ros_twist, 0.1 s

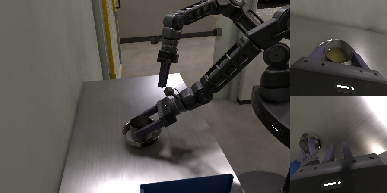R 596 -147 1023, 23 23 -94, -47 -82 -32, 26. L 719 46 957, 86 -8 -50, -9 -100 0, 82. Camera 750 789 1514, -7 -86 -50, -99 11 -5

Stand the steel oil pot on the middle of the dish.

right_twist: {linear: {x: 0.000, y: 0.000, z: 0.000}, angular: {x: 0.00, y: 0.00, z: 0.00}}
right_gripper: {position: 0.026}
left_twist: {linear: {x: 0.000, y: 0.000, z: 0.000}, angular: {x: 0.00, y: 0.00, z: 0.00}}
left_gripper: {position: 0.102}
